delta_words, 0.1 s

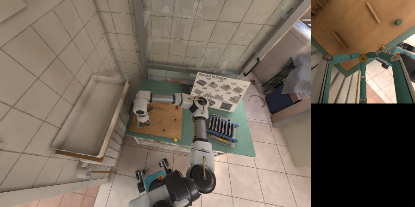R -87 881 320, 0 100 0, 24 0 -97, 19, tips 0 -15 199, 14 8 199, -14 8 199. Base. Camera 991, 0 86 50, 100 0 0

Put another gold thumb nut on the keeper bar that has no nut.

R right 72 up 18 away 1 ccw 4 close 15t500514495i480488491m518489493 B500500500
